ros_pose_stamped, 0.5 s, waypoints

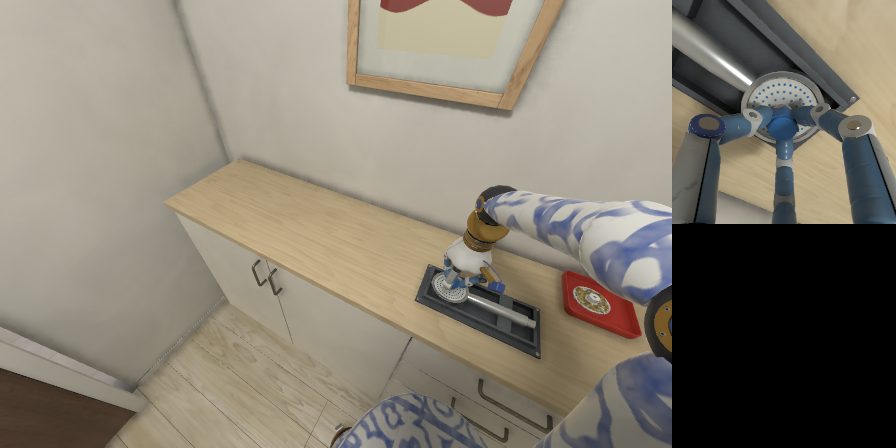R 462 102 58, 0 0 -100, -18 98 0, 25, tips 0 -21 146, 17 10 145, -18 11 145. Base. Camera 12 192 596, 63 36 -69, 49 -87 0
pose: {position: {x: 0.4620, y: 0.1020, z: 0.0575}, orientation: {x: -0.088, y: 0.996, z: 0.001, w: 0.001}}
gripper: {position: 0.0247}
thumb: {thumb_x: 0.0000, thumb_y: -0.0208, thumb_z: 0.1458}
index: {index_x: 0.0169, index_y: 0.0100, index_z: 0.1455}
middle: {middle_x: -0.0175, middle_y: 0.0108, middle_z: 0.1453}
base: {forward: 0.0000, left: 0.0000, turn_left: 0.000}

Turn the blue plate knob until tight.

pose: {position: {x: 0.4617, y: 0.1018, z: 0.0582}, orientation: {x: 0.448, y: 0.894, z: -0.001, w: -0.003}}
gripper: {position: 0.0102}
thumb: {thumb_x: 0.0000, thumb_y: -0.0089, thumb_z: 0.1401}
index: {index_x: 0.0023, index_y: 0.0017, index_z: 0.1370}
middle: {middle_x: -0.0044, middle_y: 0.0016, middle_z: 0.1377}
base: {forward: 0.0002, left: 0.0001, turn_left: 0.001}
